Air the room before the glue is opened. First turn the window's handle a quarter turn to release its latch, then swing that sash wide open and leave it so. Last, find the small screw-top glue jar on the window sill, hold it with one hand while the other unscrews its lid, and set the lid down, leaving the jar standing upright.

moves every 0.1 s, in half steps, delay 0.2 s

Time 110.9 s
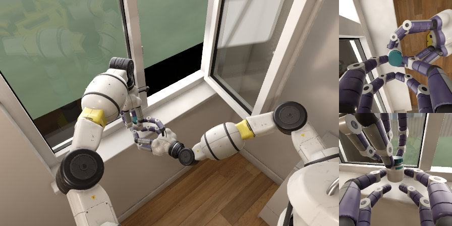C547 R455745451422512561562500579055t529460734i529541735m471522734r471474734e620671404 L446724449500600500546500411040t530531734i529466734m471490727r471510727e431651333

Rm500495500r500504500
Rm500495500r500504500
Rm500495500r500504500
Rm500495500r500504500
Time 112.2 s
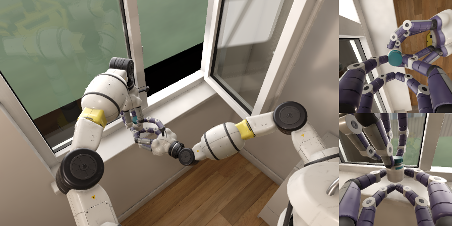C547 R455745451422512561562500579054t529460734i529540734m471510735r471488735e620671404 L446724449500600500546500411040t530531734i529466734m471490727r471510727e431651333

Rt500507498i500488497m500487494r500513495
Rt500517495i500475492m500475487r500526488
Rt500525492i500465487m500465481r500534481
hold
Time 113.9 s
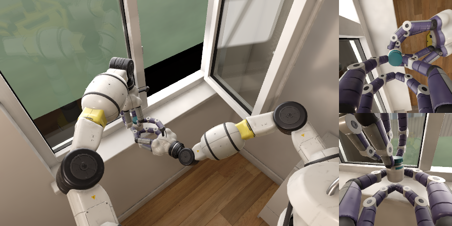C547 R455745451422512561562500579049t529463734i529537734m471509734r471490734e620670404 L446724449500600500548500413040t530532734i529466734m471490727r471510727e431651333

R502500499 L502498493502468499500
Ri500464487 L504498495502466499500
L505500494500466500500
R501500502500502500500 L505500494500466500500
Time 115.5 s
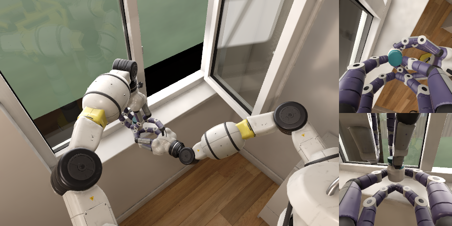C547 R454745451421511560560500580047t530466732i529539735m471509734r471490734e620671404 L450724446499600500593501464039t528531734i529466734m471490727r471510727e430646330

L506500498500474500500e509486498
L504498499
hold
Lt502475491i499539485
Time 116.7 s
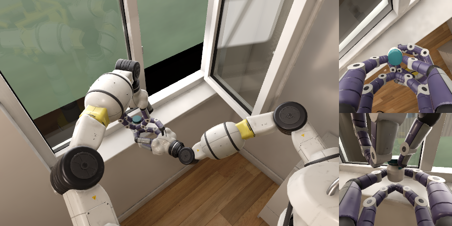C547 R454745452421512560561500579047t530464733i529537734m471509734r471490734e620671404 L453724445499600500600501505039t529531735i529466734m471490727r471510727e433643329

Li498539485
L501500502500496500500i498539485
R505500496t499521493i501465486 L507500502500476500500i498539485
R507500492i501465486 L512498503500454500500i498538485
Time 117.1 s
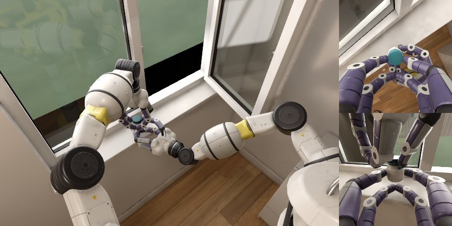C547 R454745451422512561561501579047t530464734i529537734m471509734r471490734e619671404 L453724445500600500600500507039t529531735i529466734m471490727r471510727e433643329

R507498492i501465486 L516498508500432500500i498538485
Ri501465486 L516498511501418502500i498539485e530484507
Ri501465486 L515500514501412502500i498539485e536482508
Ri501465487 L515498516501410502500i498539485e532492513
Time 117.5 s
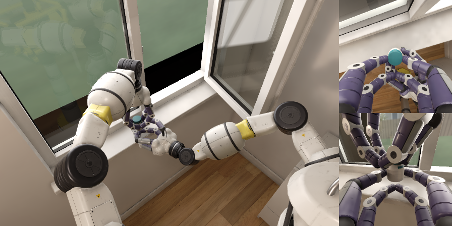C547 R455745451422512561561501579047t530464734i529537734m471509734r471490734e620670404 L457724446501600500586500551039t529531735i529466735m471490727r471510727e437641330

Ri502465487 L512498519501412502500i498539485e522508519
Ri502465487 L508500521500412503500i498539485e511526522
Ri502466487 L504500522500410503500i498539485e505536524
Ri502466487 L501500522501412502500i498539485e512528523
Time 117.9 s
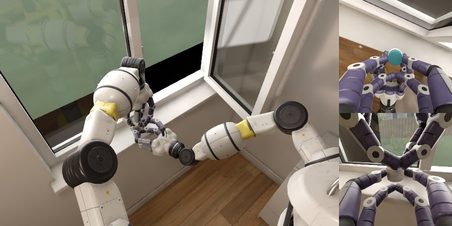C547 R455744450422512561561500579047t529463734i529536734m471509734r471490734e620670404 L460724451500600500527500596039t529531735i529466735m471490727r471510727e442643334

R503500500i502466487 L497500522501410502500i498539485e524516519
Ri502466487 L494498522500412500500i498538485e529512518
Ri502466487 L491498522501414502500i498538485e519520518
Ri502466487 L487500520501412502500i498538485e516520515
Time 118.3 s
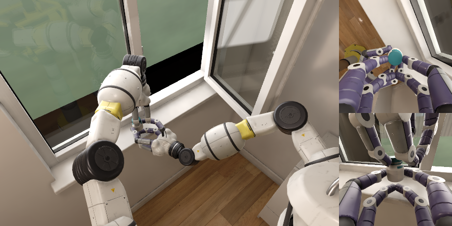C547 R455744450422512561561500579047t529463734i529536733m471509734r471490734e620670403 L459724455500600499468501595039t529531735i529467735m471490727r471510727e446648338

Ri502466487 L483500518501412502500i498538485e518514514
Rt500522493i502466487 L481498514501412502500i498538485
Ri502466488 L480498510501412502500i498539485e506512511
Ri502466488 L478498507501410502500i498538485e502512509
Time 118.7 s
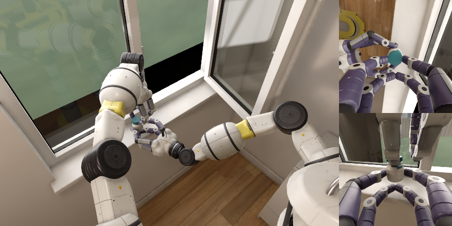C547 R455745450422512561561499579047t529463734i529536733m471509734r471490734e620670403 L456724459501600500416501554039t529531735i529466735m471490727r471510727e450652342

Ri502467487 L477500502500412500500i498539485
Ri502467487 L477500500500414500500i498539485
Rt501523492i501467487 L479496496498414501500i498538485
Ri501467488 L480496493498412501500i498538485
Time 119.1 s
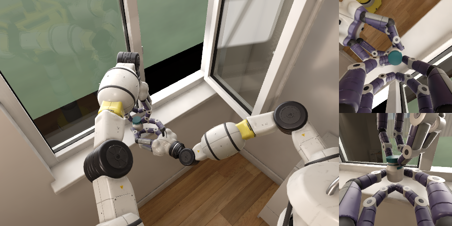C547 R455745450422512561561499579047t529463734i529536733m471509734r471490734e620670404 L451724460500600500401500490039t530531735i529467735m471490727r471510727e449654342

Ri501467488 L482498489500414500500i498538485
Ri501467488 L482498486500414500500i498539485
Ri501467488 L487496482500412500500i498539485
Ri502467488 L490496483500416500500i498538485
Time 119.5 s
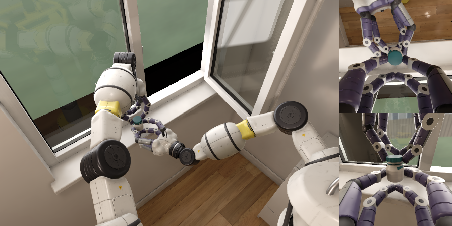C547 R455745450422512561561500579047t530463734i529536733m471509734r471490734e620670404 L447724457500600500429500430039t530531735i529467735m471490727r471510727e447651340

Ri502467488 L492498483500430500500t500474490i498538485
Ri502467488 L495498486500448497500i498538485e480490487
Ri502467488 L500492493500474497500i498538485e487496492
Ri502467488 L499488498i498538485e497500500
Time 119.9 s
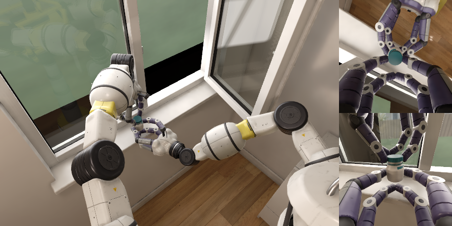C547 R455745451422512561561500579047t530463734i529536733m471509734r471490734e620671404 L445723454499600500474500403039t530532735i529467735m471490727r471510727e443647336

Ri502467488 L500490500i498538485
Ri502467488 Li498538485
Ri502467488 L500502500500500500500i498538485
Ri502467488 Li498538485
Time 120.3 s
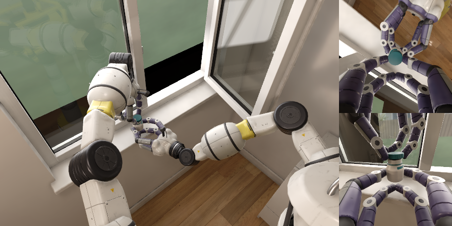C547 R455745450422512561561500579047t530463734i529536733m471509734r471490734e620670404 L445721454500600500477500403039t530531735i529467735m471490727r471510727e443647336

Ri502467488 Li498538485
Ri502467488 L500496500i498538485
Ri502467488 L500488500i498538485
Ri502467488 L496476498500502500500i498538485
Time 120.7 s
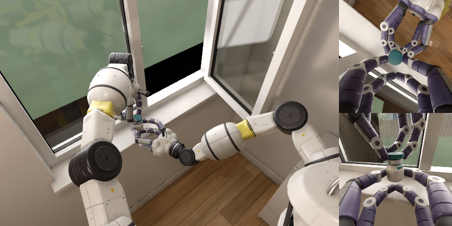C547 R455745450422512561561500579047t530463734i529536733m471509734r471490734e620670404 L445721454500600500478500403039t530531735i529467735m471490727r471510727e443646336

Ri502467488 L484466489500508503500i498538485
Ri502467488 L470466480502516506500i498538485
Rt499523492i502467488 L454476472503524508500i498538485
Ri502467488 L442488466503528508500i498538485
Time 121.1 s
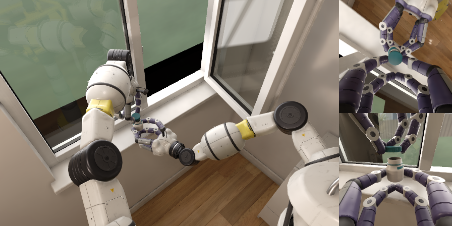C547 R455745450422512561561500579047t530463734i529536733m471509734r471490734e620670404 L441714451497600501469500405039t530531735i529467735m471490727r471510727e442643334

Ri503467488 L436504461503530508500i498538485
Ri503467488 L436514458503532508500i498538485e420488443
Ri503467488 L439530458504532509500i498538485e413500440
Ri502467488 L441544462506528508500i498538485
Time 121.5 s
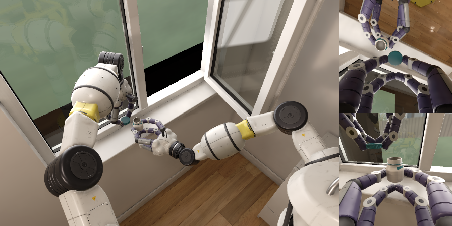C547 R455745450422512561561500579047t529463734i529536733m471509734r471490734e620670404 L429715444491600505450500413039t530531735i529467735m471490727r471510727e428638322

Ri502467488 L452562469504524505500i498538485
Ri502467488 L462572473502518503500i498538485
Ri502467488 L477580482501512502500i498538485
Ri502467488 L486584491500506500500i498538485e463538490
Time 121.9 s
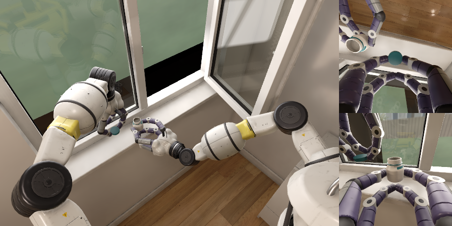C547 R455745450422512561561500579047t529463734i529536733m471509734r471490734e620670404 L418728438487599511435500424039t530531735i529467735m471490727r471510727e413639312

Ri502467488 L494578495500502500500i498538485e464548499
Ri502467488 L496572498i498538485
Ri502467488 L499556498i498538485
Ri502467488 L502540499i498538485
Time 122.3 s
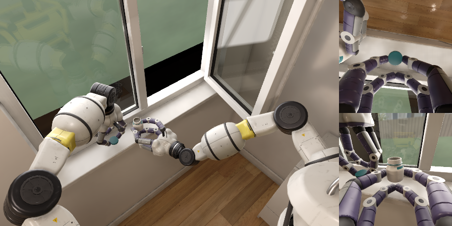C547 R455745450422512561561500579047t529463734i529536733m471509734r471490734e620670404 L416745436487599511433499426039t530531735i529467735m471490727r471510727e406648311

Ri502467488 L502528499i498538485
Ri502467488 L498518501502502499500t500480493i499529490m500509496r500491496
Ri502467488 Lt500493498i499510497m500503499r500497499
Ri502467488 Lt500501500i500499500m500499500r500501500
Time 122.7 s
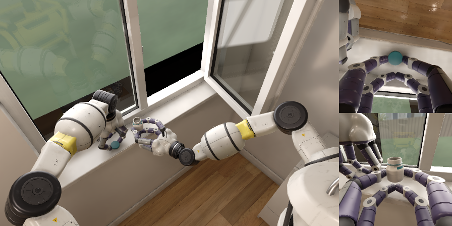C547 R455745450422512561561500579047t529463734i529536733m471509734r471490734e620670404 L416751436487599511432500426039t530532735i529467734m471490727r471510727e405650312

Ri502467488 L500502500t500503500i500497500m500497500r500503500
Ri502467488 Lt500505500i500496500m500495500r500505500
Ri502467488 Lt500509500i500492500m500482504r500518504
Ri502467488 Lt500509500i500492500m500479506r500521506
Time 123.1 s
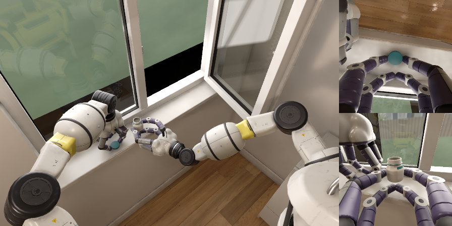C547 R455745450422512561561500579047t529463734i529536733m471509734r471490734e620670404 L416751436488599512432500427046t530535735i529463735m471487727r471513727e405651312

Ri502467488 L500502500t500507500i500492500m500482506r500518506
Ri502467488 Lm500489503r500511503
Ri502467488 Lt500499500i500502500m500494502r500506502
Ri502467488 Lt500496499i500506499m500503499r500497499
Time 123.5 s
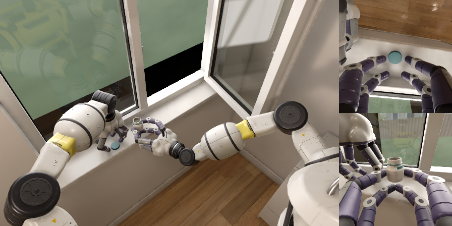C547 R455745450422512561561500579047t529463734i529536733m471509734r471490734e620670404 L416751436488599512432500427062t530543735i529456734m471465734r471535734e405651312

Ri502468488 Lt500488497i500517496m500514496r500486496
Ri502468488 Lt500482495i500525493m500524492r500476492
Ri502468488 L500496500t500487497i500519495m500517495r500483495
Ri502468488 L499480498t500505502i500493503m500486504r500514504
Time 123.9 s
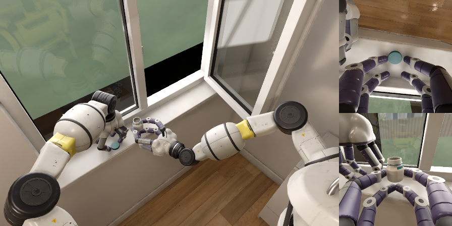C547 R455745450422512561561500579047t529463734i529536733m471509734r471490734e620670404 L416752436488599512432500427040t530534732i529468732m471476730r471524730e405651312

Ri502468488 L495460496t500506503i500491504
Ri502468488 L495440496t500506503i500490504m500482505r500518505
Ri502468488 L495426496t500502501i500497501
Ri501468488 L500414500498500501500t500499500
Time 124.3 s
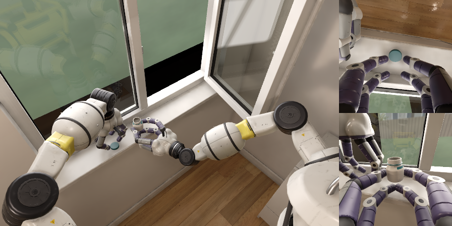C547 R455745450422512561561500579047t529463734i529536733m471509734r471490734e620670404 L415744436488598512432501427052t530539735i529461735m471464734r471536734e405648310

Ri501468488 L509406506t500498499i500502499
Ri501468489 L526404518
Ri501468489 L543414528
Ri501468489 L560438540e568476544
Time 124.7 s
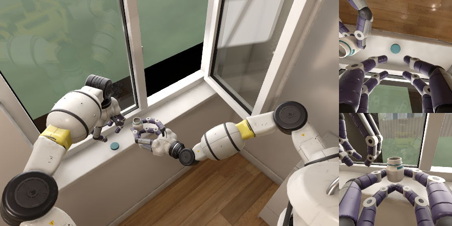C547 R455744450422512561561500579047t529463734i529536733m471509734r471490734e620670404 L417724437488599512432501427050t530538735i529461735m471463734r471537734e409642310

Ri501468488 L576460551
Ri501468488 L586482555
Ri501468488 L586498558
Ri501468489 L577514552
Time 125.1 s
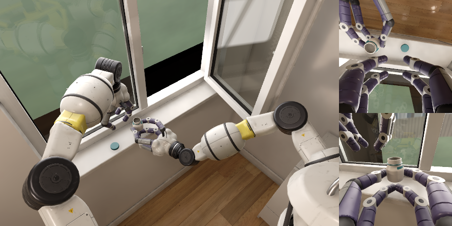C547 R455745450422512561562500579047t529463734i529536733m471509734r471490734e620670404 L432714447488599511432500427050t530537735i529462735m471463734r471538734e424639321

Ri501468489 L565526544
L547538530
L529542518
L512536509
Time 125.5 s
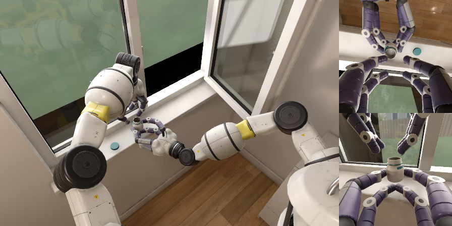C547 R455745450422512561562500579047t529463734i529536733m471509734r471490734e620670404 L446719456487599510432499426050t530537735i529462735m471462734r471538734e436643331

L503524500
L499512498
hold
hold
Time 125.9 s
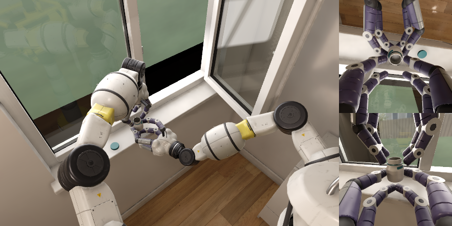C547 R455745450422512561561500579047t529463734i529536733m471509734r471490734e620670404 L447724457487598511432499426050t530537735i529462735m471462734r471538734e435645332

Lt500494500i500507500m500506500r500494500
Lt500488500i500513500m500512500r500488500
Lt500488500i500513500m500512500r500488500
Lt500497500i500502500m500512500r500488500
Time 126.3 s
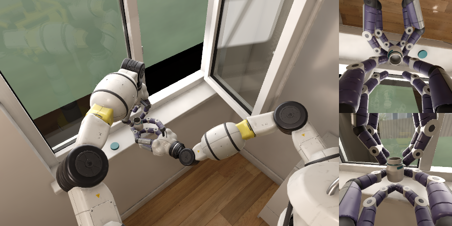C547 R455745450422512561561500579047t529463734i529536733m471509734r471490734e620670404 L447724457487598512432500427038t530532735i529467735m471468735r471532735e435645331

Lt500496498i500507497m500502499r500498499
Lt500492496i500514494m500505496r500495496
Lt500488495i500519493m500509495r500491495
hold
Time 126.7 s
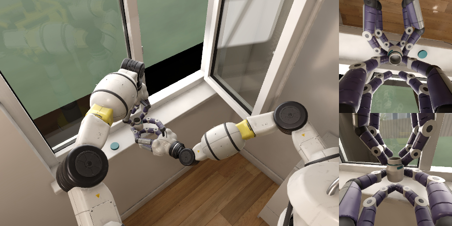C547 R455745450422512561562500579047t529463734i529536733m471509734r471490734e620670404 L447724457487599512432500427036t530530735i529469735m471477733r471523733e435645331

Lt500487496i500519494m500507498r500493498
Lm500503499r500497499
hold
Rt501518494i500475492m500473487r500526487
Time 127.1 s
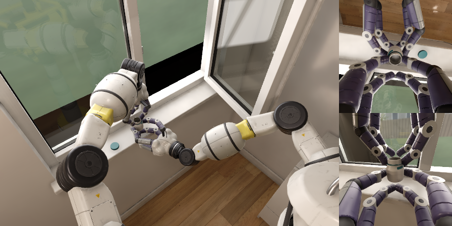C547 R455745450422512561562500579047t529463734i529536733m471509734r471490734e620670404 L447724457487598512432500427035t530530735i529469735m471487729r471513729e435645331

Rt500506498i500491498m500491496r500509496
Rt500499500i500501500m500501500r500499500
Rt500497500i500503500m500503500r500497500
Rt500496500i500505500m500505500r500496500
Rt500483500i500517500m500525500r500474500
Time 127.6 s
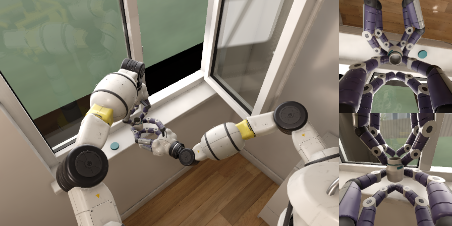C547 R455745450422512561562500579051t529461734i529538734m471510735r471488735e620670404 L447724457487598512432500426035t530529735i529469735m471487729r471513729e435645331

Rt500486500m500534500r500468500
Rt500494500i500507500m500528500
Rt500505500i500497500
Rt500508500i500493500
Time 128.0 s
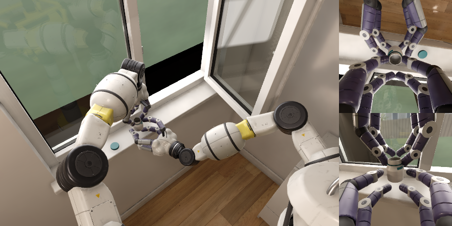C547 R455744450422512561561500579081t529446734i529553734m471537735r471462735e620670404 L447725457487598512432500427035t530529735i529469735m471487729r471513729e435645331

hold
hold
hold
hold
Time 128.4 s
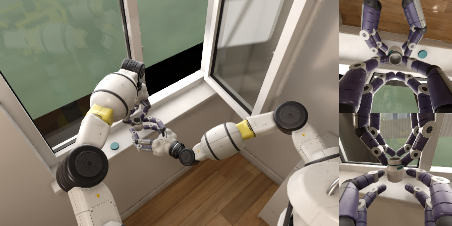C547 R455744450422512561561500579067t529454734i529547734m471546735r471454734e620670404 L447725457487598512432500427035t530529735i529469735m471487729r471513729e435645331

R514498489
R530496477
R546492465 L494500502
R554492459e534474502 L485502506
R558492454 L470508510
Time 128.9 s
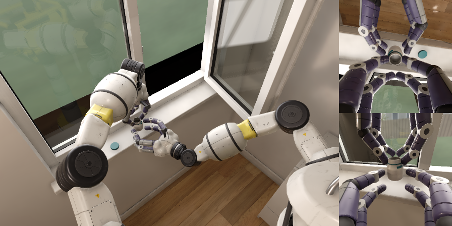C547 R460744447422512561561500579067t529454734i529546734m471546735r471454734e624668404 L447725457487598512432500427035t530529735i529469735m471487729r471513729e435645331

R558492454 L464512512
R554494459 L461524512
R546494465 L462538513
R532494473 L473546510
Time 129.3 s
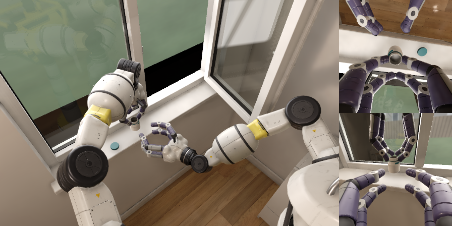C547 R472742437422512561561500579066t529454734i529546734m471546735r471454734e633662405 L441727459488599511432500427035t530529735i529469735m471487729r471513729e434649333

R524498482 L482546506
R513498490 L492538503
L497530500
L500520500
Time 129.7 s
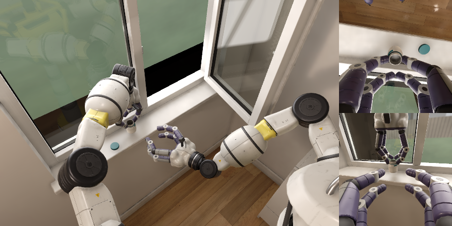C547 R479741432422512561561500579066t529454734i529546734m471546735r471454734e637660405 L436736461487599511432500427035t530529735i529469735m471487729r471513729e432654334

R500502500 L500510500
hold
hold
hold
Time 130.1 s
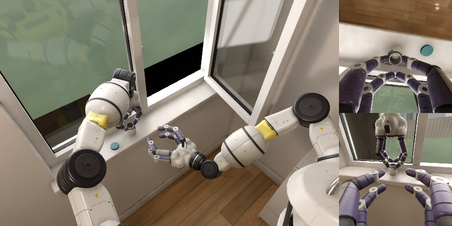C547 R479741432422512561561500579066t529454734i529546734m471546735r471454734e636661405 L436740461487598512432500427035t530529735i529469735m471487729r471513729e431655334

Lt500490497i500514496
Lt500497499i500505499
L500502500t500501500i500499500m500499500r500501500
Lt500503500i500497500m500496500r500504500
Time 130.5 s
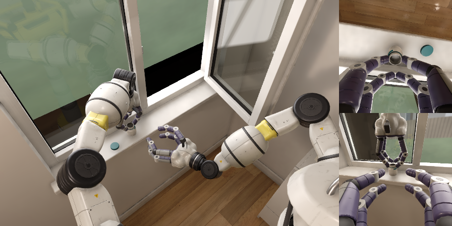C547 R479741432422512561561500579066t529454734i529546734m471546735r471454734e636661405 L436740461487598512432500427035t530529735i529469735m471487729r471513729e431655334

Lt500505500i500496500m500494501r500506501
Lt500509500i500493499m500484503r500516503
Lt500504500i500495499m500483504r500517504
Li500499500m500486504r500514504
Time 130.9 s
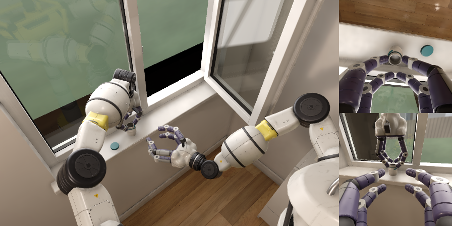C547 R479741432422512561561500579066t529454734i529546734m471546735r471454734e636661405 L436740461487599512432500427043t530534735i529465735m471482730r471518730e431655334

L500496500t500504500i500497500m500487502r500513502
L500482497t500516500i500486500m500480501r500520501
L504466495t500515500m500482501r500518501
L508448491
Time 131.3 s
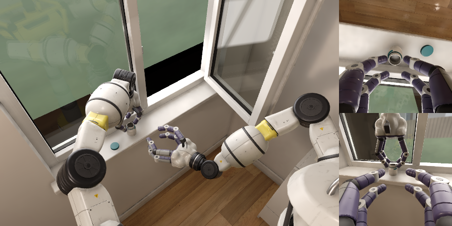C547 R479741432422512561561500579066t529454734i529546734m471546735r471454734e636661405 L436740461487599512432500427054t530540735i529460735m471463734r471537734e431654334

L514438485e510464487
R500500500 L520424477
L527418470
L528424467
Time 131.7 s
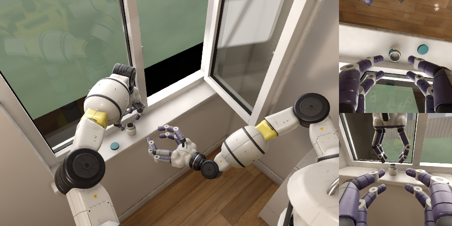C547 R479741432422512561561500579066t529454734i529546734m471546735r471454734e636661405 L437728458487598512432500427080t530553735i529447735m471448735r471552735e432647331

L526438468
L522456473
L519468478
L510486487
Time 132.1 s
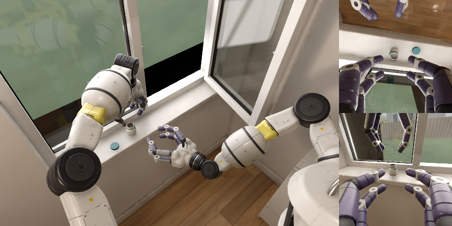C547 R479741432422512561561500579066t529454734i529546734m471546735r471454734e636661405 L443713452487598513432500427080t530553735i529447735m471448735r471552735e431638325

hold
L500502500
hold
hold
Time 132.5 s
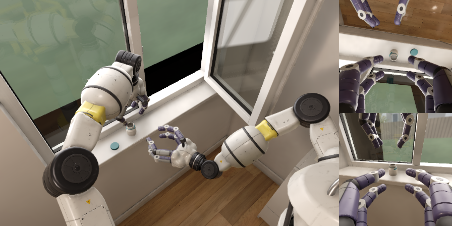C547 R479741432422512561561500579066t529454734i529546734m471546735r471454734e636661405 L445710449487598512432500427080t530553735i529447735m471448735r471552735e431637324

hold
hold
hold
hold
